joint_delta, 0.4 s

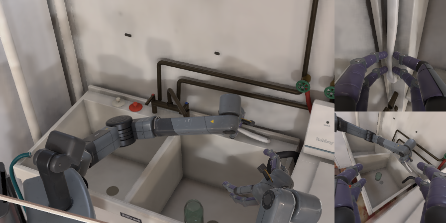R joints 60 42 -23 104 119 -84 36, 618 -36 619, -5 91 -41, 93 20 32, 138, tips 22 -79 176, 22 78 176, -22 78 176, -22 -78 176. L joints 66 46 -58 87 38 -103 69, 789 450 360, 27 46 -84, -66 -54 -51, 11, tips 22 14 176, 22 -16 176, -22 -15 176, -22 14 175. Torso joints 463. Camera 119 -934 1699, 21 75 -63, 95 -32 -6

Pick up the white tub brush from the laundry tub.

R500500500500500500500501t500500500i500500500m500500500r500500500 L501499502495504500497510t500506500i500495500m500494500r500506500
